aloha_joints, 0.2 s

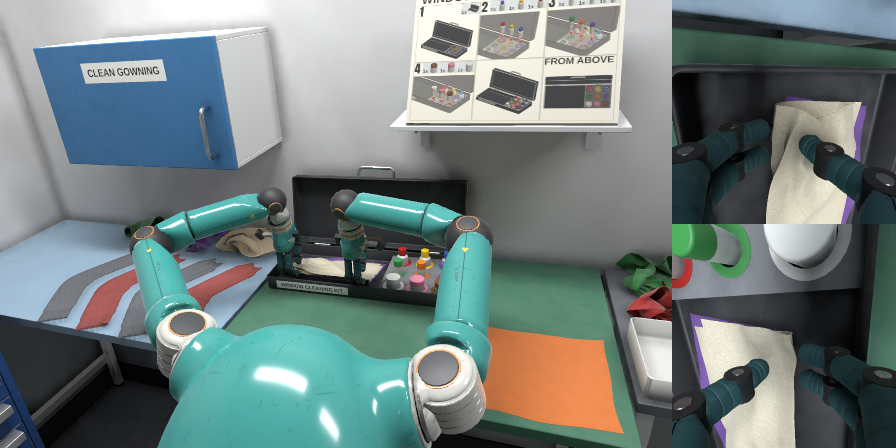R joints 140 36 -81 83 90 -88 -102, 582 50 48, 31 0 -95, -95 1 -31, 24, tips 0 -21 146, 12 20 147, -12 20 147. L joints 124 80 -71 105 -90 86 53, 592 242 43, 31 -1 -95, 95 -1 31, 24, tips 0 21 146, 12 -20 147, -12 -20 147. Torso joints 265. Base. Camera -465 -302 698, 85 33 -42, 33 -94 -8
[2.168, 1.404, -1.240, 1.827, -1.570, 1.503, 0.927, 0.19, 0.000, 0.021, 0.146, 0.012, -0.020, 0.147, -0.012, -0.020, 0.147, 2.445, 0.632, -1.417, 1.446, 1.573, -1.528, -1.785, 0.19, 0.000, -0.021, 0.146, 0.012, 0.020, 0.147, -0.012, 0.020, 0.147, 0.265, 0.000, 0.000, 0.000]

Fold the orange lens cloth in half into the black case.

[2.188, 1.402, -1.228, 1.819, -1.550, 1.534, 0.924, 0.23, 0.000, 0.024, 0.146, 0.012, -0.023, 0.147, -0.012, -0.023, 0.147, 2.460, 0.634, -1.403, 1.437, 1.591, -1.550, -1.794, 0.23, 0.000, -0.024, 0.146, 0.012, 0.023, 0.147, -0.012, 0.023, 0.147, 0.265, 0.000, 0.000, 0.000]
